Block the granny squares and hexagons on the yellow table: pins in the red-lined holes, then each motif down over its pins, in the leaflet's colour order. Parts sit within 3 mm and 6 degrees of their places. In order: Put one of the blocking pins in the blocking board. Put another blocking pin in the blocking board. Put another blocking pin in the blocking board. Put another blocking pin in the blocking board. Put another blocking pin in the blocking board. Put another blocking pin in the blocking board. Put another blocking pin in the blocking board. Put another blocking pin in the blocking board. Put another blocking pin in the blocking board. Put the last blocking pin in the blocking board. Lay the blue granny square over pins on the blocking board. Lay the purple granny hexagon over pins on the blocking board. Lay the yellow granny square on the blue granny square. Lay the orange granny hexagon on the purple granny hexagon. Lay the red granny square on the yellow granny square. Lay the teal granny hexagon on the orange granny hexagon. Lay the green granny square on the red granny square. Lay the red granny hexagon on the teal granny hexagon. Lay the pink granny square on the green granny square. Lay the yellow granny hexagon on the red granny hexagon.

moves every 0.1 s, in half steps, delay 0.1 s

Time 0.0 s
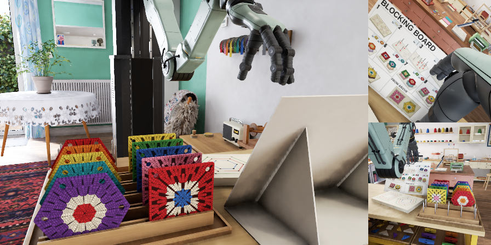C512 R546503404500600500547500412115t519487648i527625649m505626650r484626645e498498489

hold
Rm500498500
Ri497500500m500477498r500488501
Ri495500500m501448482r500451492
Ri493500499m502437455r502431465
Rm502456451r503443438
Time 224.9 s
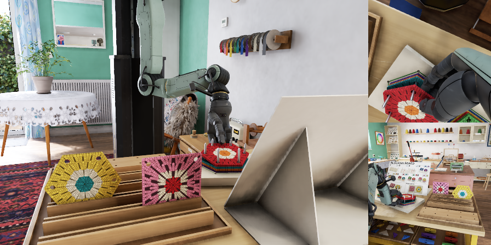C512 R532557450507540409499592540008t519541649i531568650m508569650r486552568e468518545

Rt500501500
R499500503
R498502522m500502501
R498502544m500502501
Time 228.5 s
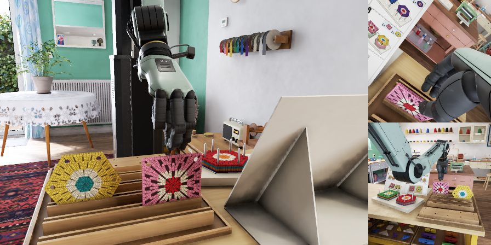C512 R496534376499600501535501406018t519538649i530575650m508574650r486548580e475500485

hold
hold
hold
R500506500
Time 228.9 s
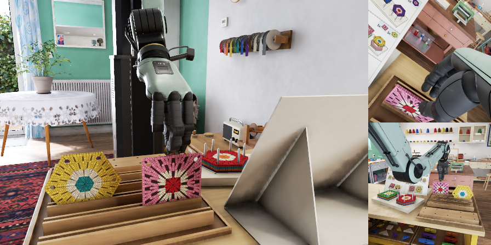C512 R496535376500600500533500406018t519538649i530575650m508574650r486548580e475500485

R500514500
R500526500498502501500
R500534500
R501528502
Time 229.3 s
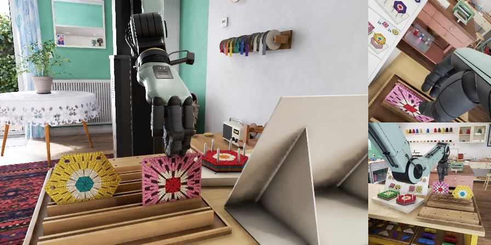C512 R496537375500600500533500406018t519538649i530575650m508574650r486548580e475501486

R501514502
R500506500
hold
hold
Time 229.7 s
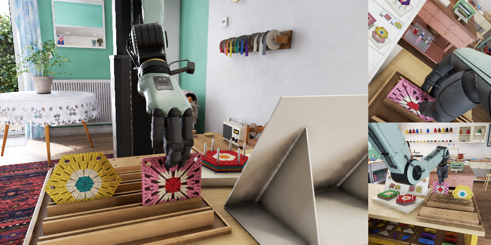C512 R496542376500600500532500405018t519538649i530575650m508574650r486548580e475502487

R500498500t500502500i500498500m500498500
Rt500505500i500494500m500495500
Rt500505500m500495500
Rt500505500i500494500m500494500
Rt500504500i500494500m500495500
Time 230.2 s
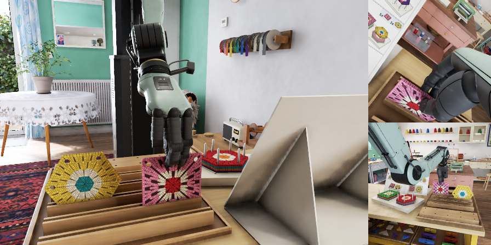C512 R496542376500600499532499405009t519542649i530570650m508570650r486548580e475502487

Rt500504500i500494500m500494500
Rt500501499i500498499m500499499
Rt501506498i500497498m500498498r500500499
Rt501512496i499496498m500497497r500500496
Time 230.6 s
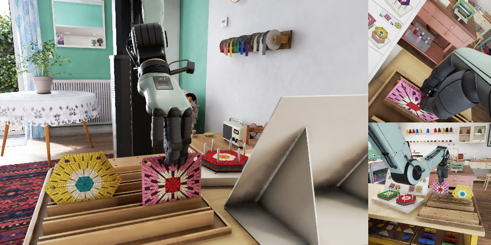C512 R496542376500600499532499405003t519543649i531565651m508566651r486548580e475502487

Rt501513496i499494498m499495498
Rm499495498r500500496
Rr500500497
Rm500494497r500500497
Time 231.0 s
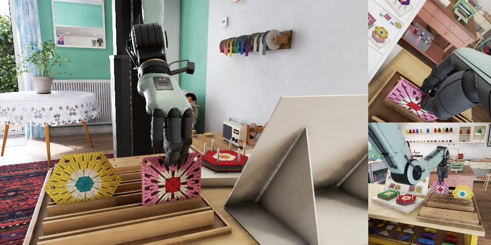C512 R496542376500600499532499405002t520545648i531565650m508566650r486548576e475502487

Rr500501497
hold
R500498500m499495498r500501497
R500488500
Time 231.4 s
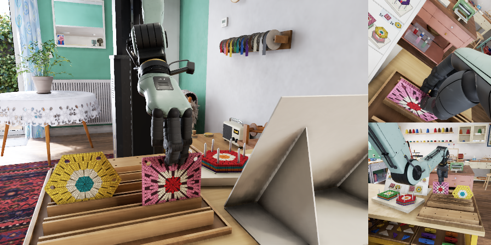C512 R496542376500600499532499405001t520545648i531565650m508566649r486549572e475502487

R500474500i498493498r500501497
R500442500
R501412502501498502500
R504402505501496504500t502512496m500495498r500501499
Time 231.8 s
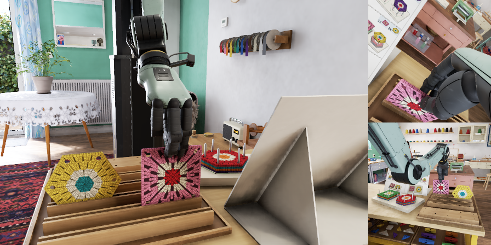C512 R496535375500600499532499405001t519545648i531565650m508566650r486550568e475501486

R512410508500494506500
R528442523500482517500
R549476543499468530500
R574502563496452545500
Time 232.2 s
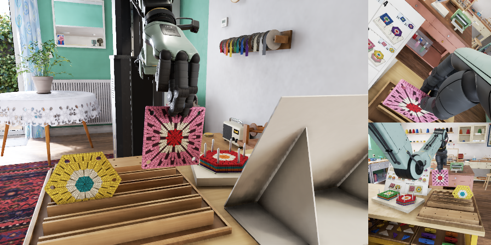C512 R498517378493600498539501408001t519545648i531565650m508566650r486551567e477498482

R592516580495438553500
R598524591495432558500
R599526592494430560500
R594528592492430561500
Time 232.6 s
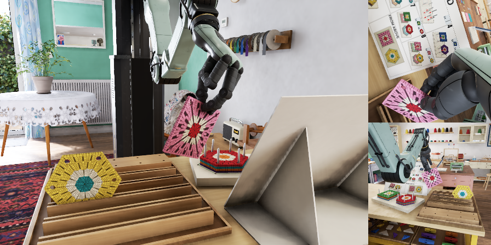C512 R516519394460590483571519433001t519545648i531565650m508566650r486551567e489502491

R592528593491430559500
R590528592491430559500
R585528591491430559500
R583528590488430558500
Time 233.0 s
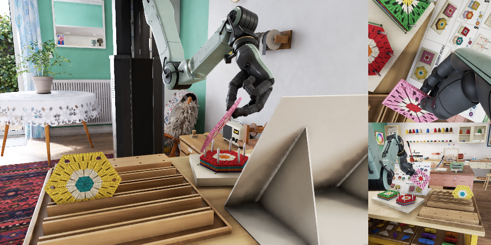C512 R535524413442563448580553473001t519545648i531565650m508566650r486551567e498508507

R582528588487432559500
R581530591483432560500
R581532591481430561500
R577548588481432561500
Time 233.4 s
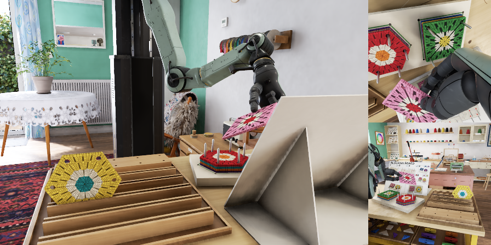C512 R552528430454534418559581500001t519545648i531565650m508566650r486551567e500512523

R573566581480438559500
R557576564482448548500
R542574546487462533500
R524556527492478518500
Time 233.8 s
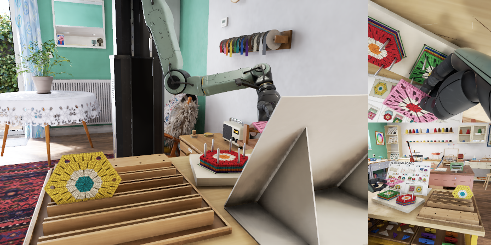C512 R571539448491506401513599504001t519545648i531565650m508566650r486551567e497515534

R509530512497490508500
R501512502501496502500
hold
R499500498
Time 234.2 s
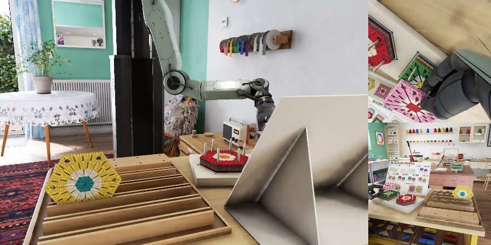C512 R576549453506499400500600499001t519545648i531565650m508566650r486551567e496515535

hold
hold
R500502500502500499500
R500506500506500498500
R502508499507502497500
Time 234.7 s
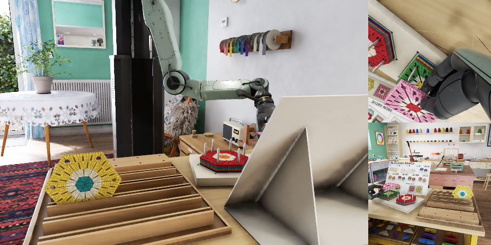C512 R576549453506500400500600500001t519545648i531565650m508566650r486551567e496515535

R502510499507502497500
R501510497
R500506496502500499500
R499504496
